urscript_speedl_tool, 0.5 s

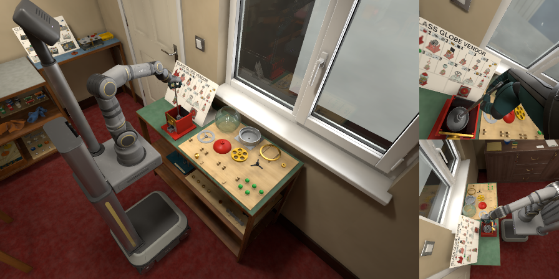R -192 807 1137, -10 98 19, 93 2 38, 0, tips 15 30 90, 16 45 92, 6 37 54. Base. Camera 1920, 0 74 68, 100 0 0

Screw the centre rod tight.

speedl(in_tool([-0.001, -0.002, -0.002, -0.42, 0.01, 1.85]), a=5)
rq_move(255)
set_thumb([-0.004, -0.017, 0.007])
set_index([-0.004, 0.021, 0.013])
set_middle([0.000, 0.000, 0.000])
set_base([0.000, 0.000, 0.000])
